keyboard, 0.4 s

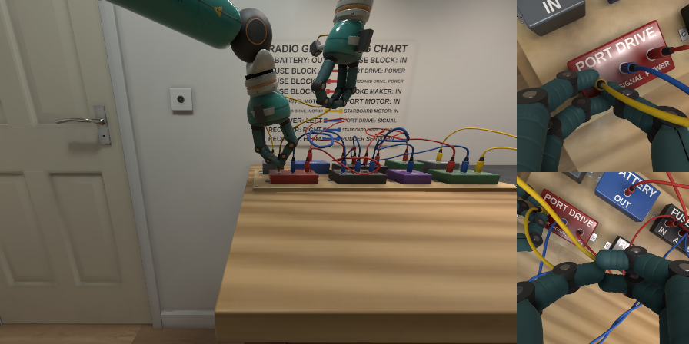R 156 -55 403, -8 97 24, 82 -8 56, 0, tips 0 -8 129, 12 3 130, -12 3 130. L 47 59 397, 26 92 28, 87 -10 -48, 0, tips 0 7 145, 12 -11 147, -12 1 142. Base. Head 0 13. Camera 124, 0 22 98, 100 0 0

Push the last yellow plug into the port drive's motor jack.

L> f9
